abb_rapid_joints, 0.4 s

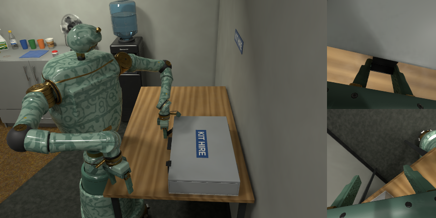R joints 97 46 -102 97 -122 88 -64, 519 -241 215, 14 1 -99, -99 0 -14, 90. L joints 41 70 -79 122 74 -79 115, 289 316 28, 1 0 -100, 56 -83 1, 40. Torso joints 389. Base. Camera 1133 -684 997, -56 65 -52, 78 63 -5
T_ROB_R: MoveAbsJ [97.3,45.6,-102.2,96.9,-121.7,88.3,-63.6], vmax, fine, tool0;
T_ROB_R: g_MoveTo 90.0;
T_ROB_L: MoveAbsJ [40.9,70.1,-79.2,122.5,73.6,-79.0,115.4], vmax, fine, tool0;
T_ROB_L: g_MoveTo 39.8;
Set_torso [389.1];
Set_base [0.0,0.0,0.0];

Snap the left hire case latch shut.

T_ROB_R: MoveAbsJ [97.3,45.6,-102.2,97.0,-121.7,88.3,-63.5], vmax, fine, tool0;
T_ROB_L: MoveAbsJ [41.2,71.0,-79.0,124.2,74.1,-80.0,116.4], vmax, fine, tool0;
T_ROB_L: g_MoveTo 37.8;
